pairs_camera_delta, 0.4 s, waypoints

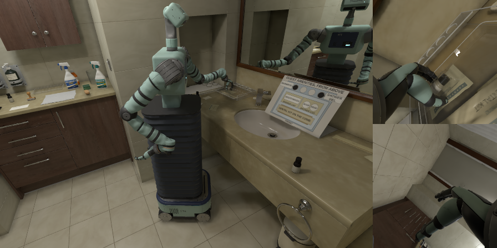R -275 186 1183, -65 0 76, -63 56 -54, 81, tips 13 -10 103, 18 89 104, 3 90 105. L 424 -346 1849, 7 86 50, -87 30 -40, 44, tips 12 -10 104, 17 -67 105, 3 -67 105. Base. Camera 1028, -6 -86 -50

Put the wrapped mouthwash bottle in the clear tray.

R: position x=+0 y=+0 z=+0 rotation rx=+0.1 ry=+0.0 rz=+0.0 thumb thumb_x=+0 thumb_y=+0 thumb_z=+0 index index_x=+0 index_y=+0 index_z=+0 middle middle_x=+0 middle_y=+0 middle_z=+0 | L: position x=+1 y=+10 z=+6 rotation rx=+0.0 ry=+0.0 rz=-0.1 grip=-15 thumb thumb_x=+1 thumb_y=-16 thumb_z=-2 index index_x=+0 index_y=+12 index_z=-2 middle middle_x=+0 middle_y=+6 middle_z=-1 | base forward=+0 left=+0 turn_left=+0.0
